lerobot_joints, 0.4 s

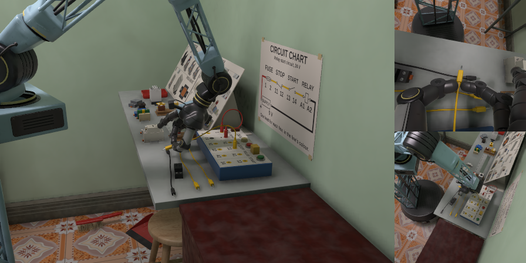R joints 43 48 25 111 -6 54 -87, 524 -141 45, -35 39 -85, 38 89 25, 3, tips 0 -16 159, 30 107 170, 0 10 160, -30 108 170. Torso joints 567. Camera -226 -1225 565, 58 74 -34, 79 -62 0
{"j1.pos": 43.5, "j2.pos": 47.8, "j3.pos": 24.7, "j4.pos": 110.7, "j5.pos": -5.5, "j6.pos": 53.6, "j7.pos": -87.5, "grip.pos": 2, "thumb_x.pos": 0.0, "thumb_y.pos": -16.0, "thumb_z.pos": 159.2, "index_x.pos": 30.3, "index_y.pos": 107.0, "index_z.pos": 169.8, "middle_x.pos": 0.0, "middle_y.pos": 10.2, "middle_z.pos": 160.3, "ring_x.pos": -30.3, "ring_y.pos": 108.2, "ring_z.pos": 170.2, "t1.pos": 567.0}

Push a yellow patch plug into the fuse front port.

{"j1.pos": 43.9, "j2.pos": 45.9, "j3.pos": 25.4, "j4.pos": 110.9, "j5.pos": -4.9, "j6.pos": 55.4, "j7.pos": -87.5, "grip.pos": 0, "thumb_x.pos": 0.0, "thumb_y.pos": -0.9, "thumb_z.pos": 149.2, "index_x.pos": 30.3, "index_y.pos": 98.1, "index_z.pos": 175.4, "middle_x.pos": 0.0, "middle_y.pos": -12.3, "middle_z.pos": 145.3, "ring_x.pos": -30.3, "ring_y.pos": 108.7, "ring_z.pos": 170.3, "t1.pos": 566.9}
